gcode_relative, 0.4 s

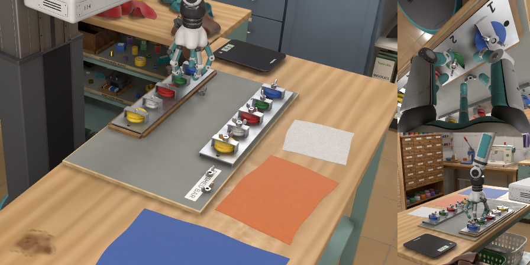R 406 144 73, 0 0 -100, 99 13 0, 70, tips 0 -44 147, 40 -13 147, 25 35 146, -25 35 147, -41 -13 146. Camera 1429 -1388 997, -45 72 -53, 82 57 7

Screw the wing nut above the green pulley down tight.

G91 G1 X-16.4 Y-10.8 Z-1.8 A0.1 B-0.3 C18.2 S62.4
M100 (index) -6.1 2.1 0.0
M100 (middle) -3.4 -4.5 0.0
M100 (ring) 3.8 -5.2 0.0
M100 (little) 4.9 2.4 0.0
